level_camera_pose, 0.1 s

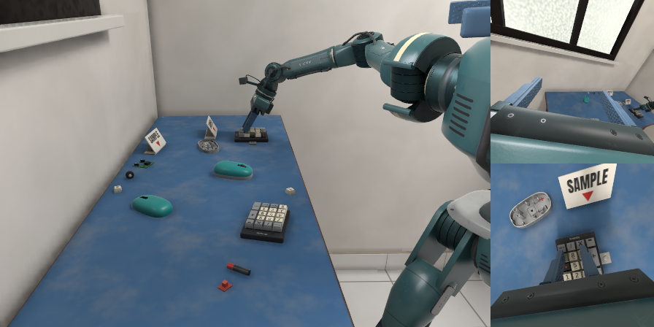R 2 398 1287, -48 88 0, 0 0 100, 30. L 197 13 365, -93 7 36, 36 -3 93, 110. Base. Camera 444, 0 38 92, 100 0 0
R500600572452588500500500600030 L549503341407507536536497593110 B500500500

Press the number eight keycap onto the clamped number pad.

R500598572
